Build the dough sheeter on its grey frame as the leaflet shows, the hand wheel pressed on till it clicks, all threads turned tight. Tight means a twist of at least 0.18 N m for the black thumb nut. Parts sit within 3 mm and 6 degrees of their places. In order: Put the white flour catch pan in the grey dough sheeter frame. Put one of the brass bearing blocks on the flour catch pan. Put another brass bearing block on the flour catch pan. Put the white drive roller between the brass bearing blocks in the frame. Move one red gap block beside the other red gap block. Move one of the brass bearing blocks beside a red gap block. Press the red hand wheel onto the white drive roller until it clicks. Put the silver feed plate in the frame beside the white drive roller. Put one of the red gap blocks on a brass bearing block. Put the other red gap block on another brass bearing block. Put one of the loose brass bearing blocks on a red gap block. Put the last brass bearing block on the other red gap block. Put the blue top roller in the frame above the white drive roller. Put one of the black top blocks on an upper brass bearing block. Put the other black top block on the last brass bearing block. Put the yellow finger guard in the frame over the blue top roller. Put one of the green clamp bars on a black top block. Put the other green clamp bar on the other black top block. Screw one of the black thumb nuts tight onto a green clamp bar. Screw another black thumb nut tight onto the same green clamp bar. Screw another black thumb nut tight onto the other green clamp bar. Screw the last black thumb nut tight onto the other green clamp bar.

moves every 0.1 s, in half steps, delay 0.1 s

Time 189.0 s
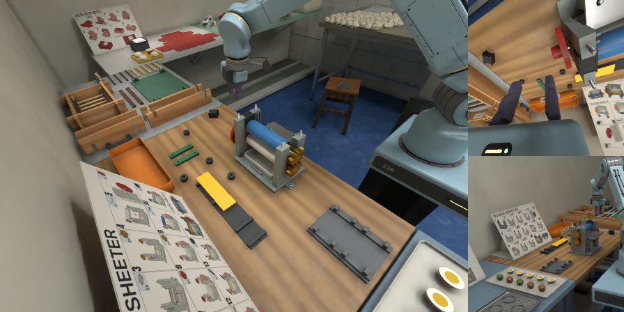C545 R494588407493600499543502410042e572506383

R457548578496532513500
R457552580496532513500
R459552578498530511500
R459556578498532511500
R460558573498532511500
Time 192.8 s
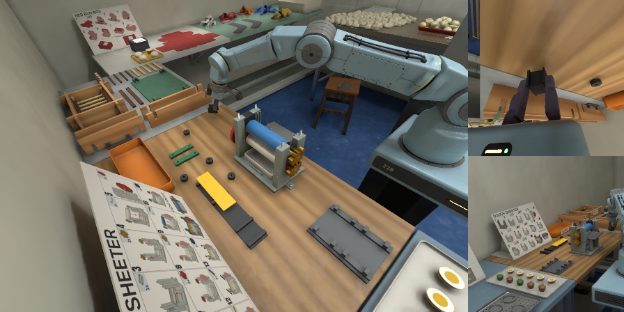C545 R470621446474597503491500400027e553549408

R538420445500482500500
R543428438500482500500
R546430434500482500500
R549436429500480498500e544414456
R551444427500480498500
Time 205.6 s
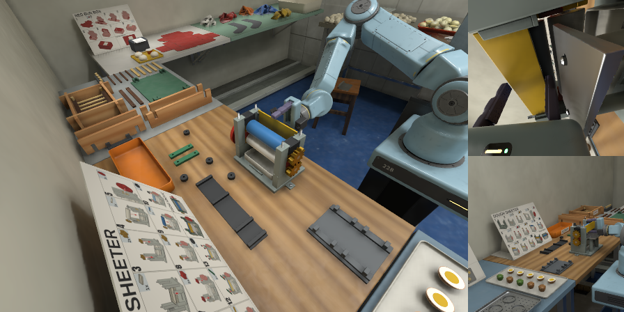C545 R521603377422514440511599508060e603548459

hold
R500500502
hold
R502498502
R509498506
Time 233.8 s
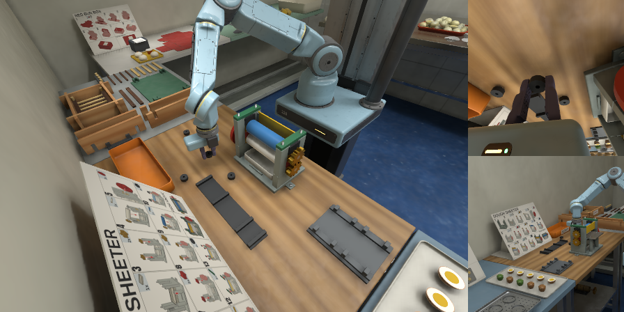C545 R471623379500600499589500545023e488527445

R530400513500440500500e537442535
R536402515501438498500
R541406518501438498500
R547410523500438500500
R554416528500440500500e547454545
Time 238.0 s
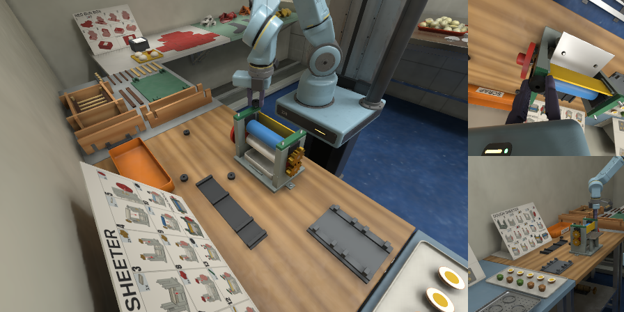C545 R512587391499600500591501458023e532485452

R492502494501614503500
R491502496502616501500
R491502499502616501500
R490502500502614501500
R492502502500618500500e511496484
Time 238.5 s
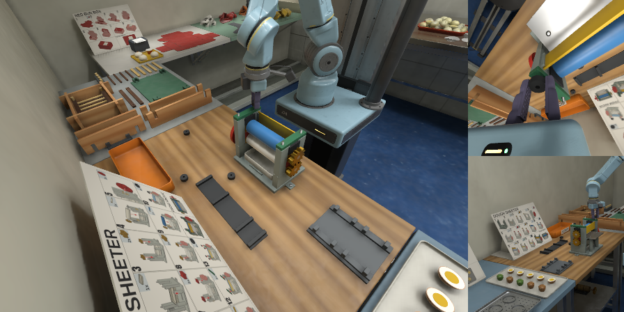C545 R509588390500600501506501400023e538483445

R492502504500618500500
R494502505500616500500
R495502507501614503500
R497502508502614501500
R500502507500614500500e513498495
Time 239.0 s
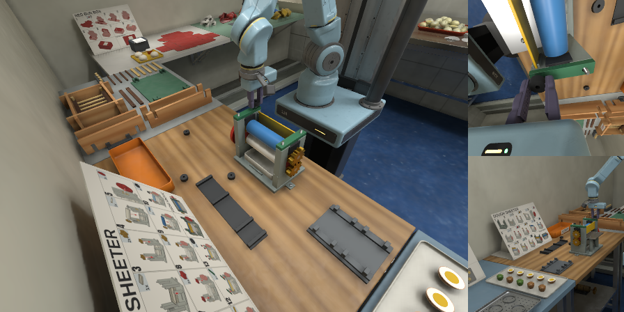C545 R506588392501600501414501450023e542482440

R502502508499614502500
R503502507499612502500
R504502505500604500500
R503502502500574500500
R503502499501542503500
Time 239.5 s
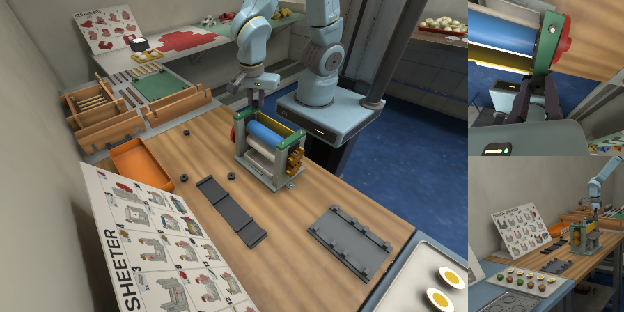C545 R507588395502600499417502556023e548480438

R501502498501528503500
R501502498500524500500
R501502498500522500500
R502502497500524500500e512498486
R502502497500524500500e520498475
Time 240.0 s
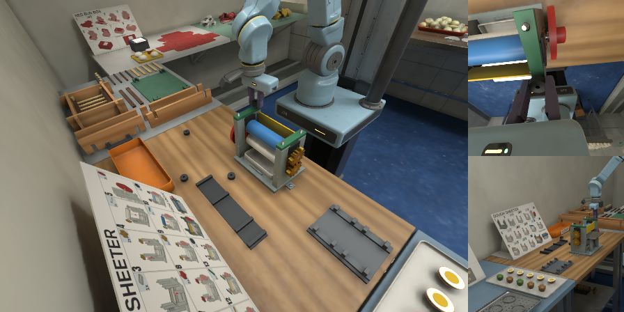C545 R507588395501600499432502574023e549480438

R502502497500524500500e525498471
R501502498500524500500e526500469
R502502497500524500500e526502469
R502502497500526500500e527502465
R502504497500524500500e527504465
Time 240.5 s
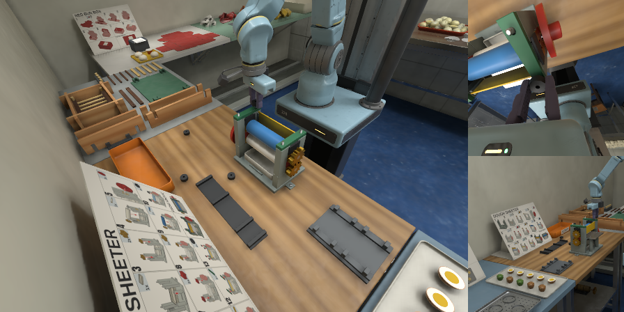C545 R508588396501600499451502587023e555480431

R502504497500524500500e525506464
R502504497500524500500e525506464
R502504497500524500500e526508462
R502504497500524500500e526510462
R501504496500518500500
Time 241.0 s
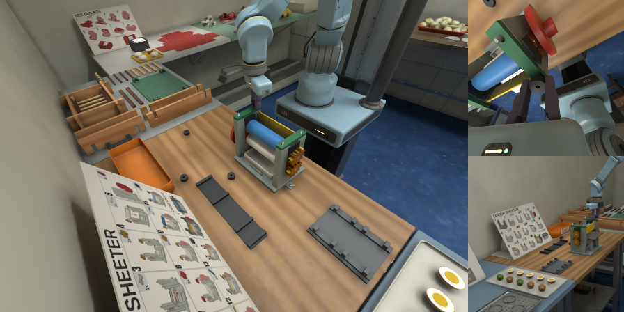C545 R508588396500600499472501596023e563481422

hold
hold
R499504497500500500511
hold
hold
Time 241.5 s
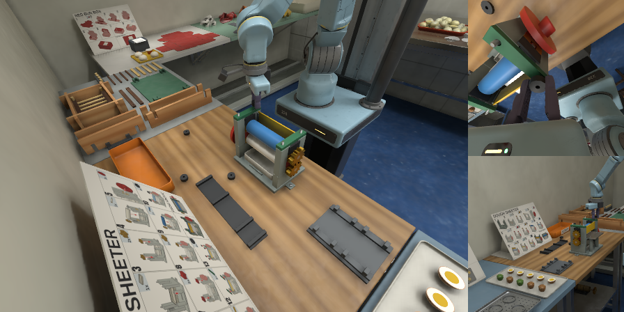C545 R509588396500600499480501598030e565481419

hold
R501500496498496499500
R497498498498470499500
R491496499500436500500
R488496496499410502500
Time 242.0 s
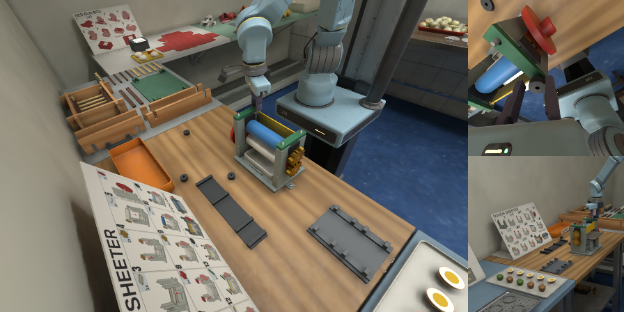C545 R508588396501600499471501596034e564481420

R487498494497396501500
R490498490498390499500
R494500488500390500500
R496500485500388500500
R499500484500386500500
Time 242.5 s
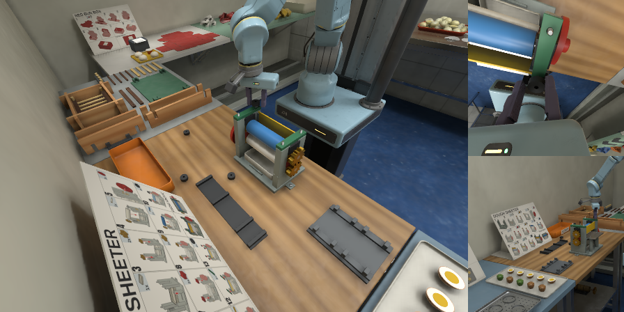C545 R506588394501600500405501531034e559481423

R500500486498384499500
R505500486498384499500
R508500488500386500500
R512500489499386502500
R513500492500384500500
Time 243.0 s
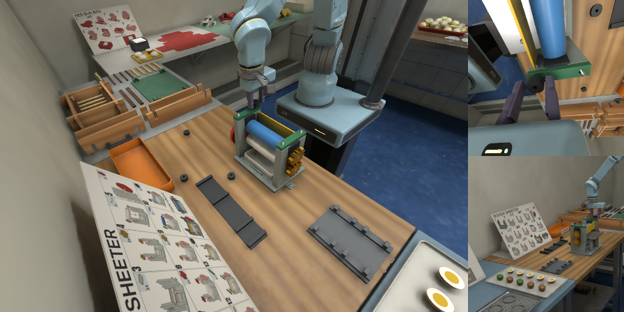C545 R506588390501600501429501430034e556481425

R514502497500388500500
R516502499500388500500
R516500501500388500500
R514500505500390500500
R512500508500392500500
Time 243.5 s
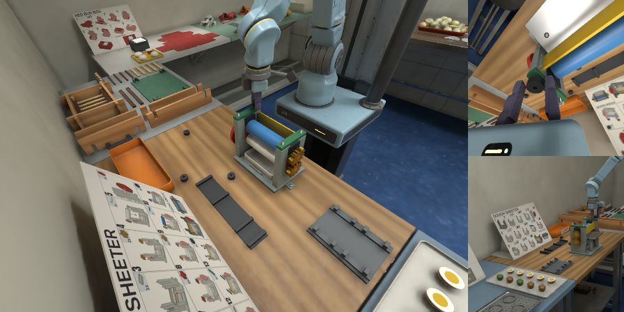C545 R510588389499600501529501404034e555480429

R509498508500396500500
R508500510500398500500
R506500512500400500500
R504500512498402499500
R501500513498404499500
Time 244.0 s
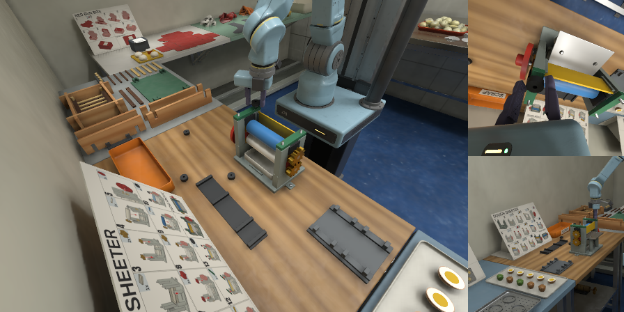C545 R513588391498600500596502473034e555479434

R498500513500406500500
R496500512500406500500
R493500510500404500500
R490500508500408500500
R491500503500424500466
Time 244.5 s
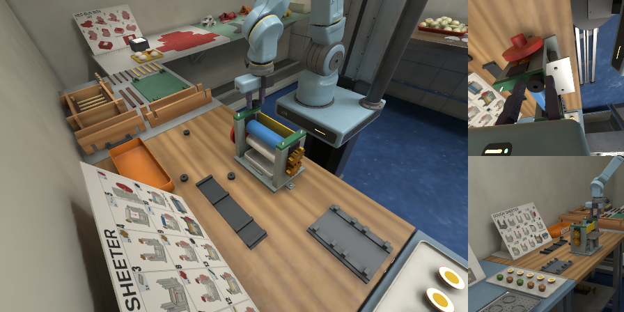C545 R512588395499600499581502559034e554479437

R494500501500460500500
hold
hold
hold
hold
